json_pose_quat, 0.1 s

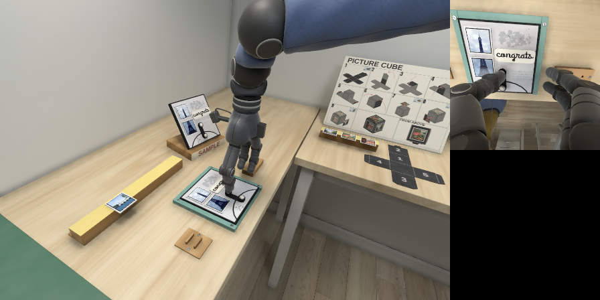R 547 -699 49, -1 0 -100, -31 -95 0, 74, tips 0 -49 177, 15 48 178, -15 47 178. Base. Camera 517 -213 415, 12 -84 -52, -98 -18 7
{"arm": {"position": [0.547, -0.699, 0.049], "rotation": [0.002, 0.988, -0.156, -0.003], "gripper": 0.074, "thumb": [0.000, -0.049, 0.177], "index": [0.015, 0.048, 0.178], "middle": [-0.015, 0.047, 0.178]}, "base": [0.000, 0.000, 0.000]}

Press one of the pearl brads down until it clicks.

{"arm": {"position": [0.547, -0.699, 0.042], "gripper": 0.073}}
